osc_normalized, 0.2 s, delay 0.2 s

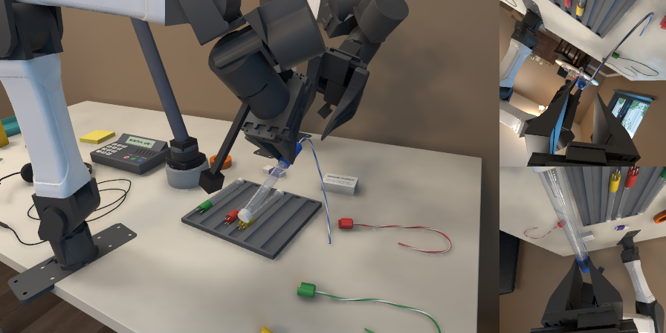R 326 -58 165, -4 71 -71, -100 -7 -1, 17. L 320 26 185, 3 -90 -43, 93 19 -33, 45. Camera 611 -447 387, -61 66 -44, 75 66 -6

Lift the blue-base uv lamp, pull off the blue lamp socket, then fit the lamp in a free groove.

[-0.001, 0.006, 0.081, -0.002, 0.004, 0.004, 0.67, 0.007, -0.080, 0.062, -0.005, 0.002, -0.005, -0.14]
